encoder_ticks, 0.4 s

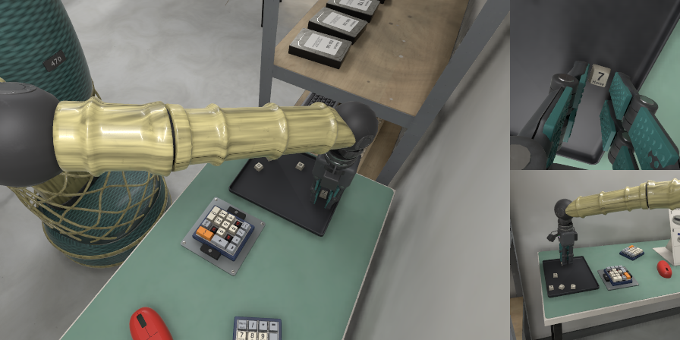R joints 103 13 62 66 113 73 -43, 921 0 30, 0 0 -100, 100 -1 0, 24. Torso joints 540. Camera 905 -425 658, -21 55 -81, 92 39 3
3220,2198,2749,2795,3334,2882,1553,24,540

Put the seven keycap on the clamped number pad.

3221,2198,2747,2798,3329,2878,1557,0,540
